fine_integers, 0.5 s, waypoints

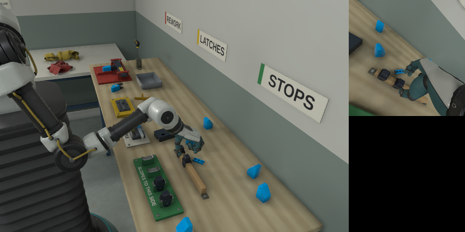R 513 -315 78, 0 0 -100, 99 -14 0, 45, tips 15 17 124, 24 77 125, 7 77 125, -10 40 66, -21 39 59. Base. Camera 81 -967 710, 42 74 -52, 87 -48 2
51272,-31468,7842,-23662,-20629,-39,4513,1487,1681,12429,2366,7690,12517,661,7699,12506,-974,4041,6582,-2144,3921,5950,0,0,0

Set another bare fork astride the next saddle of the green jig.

51255,-31402,4323,-23649,-20642,-36,3870,1498,1913,12429,2366,7390,12517,661,7399,12506,-978,4039,6530,-2044,3921,5950,10,-24,0
